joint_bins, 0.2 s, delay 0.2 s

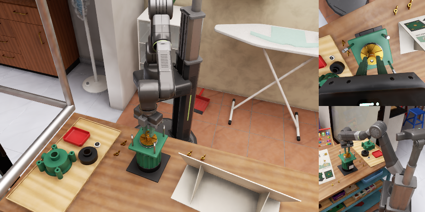R joints -71 41 70 0 69 -141, 301 514 220, 0 0 -100, -54 84 0, 23. Torso joints 483. Base. Camera 553 1203 1037, -29 -68 -67, -92 38 2

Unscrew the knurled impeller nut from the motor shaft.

128 128 128 128 128 120 88 128 128 128 128
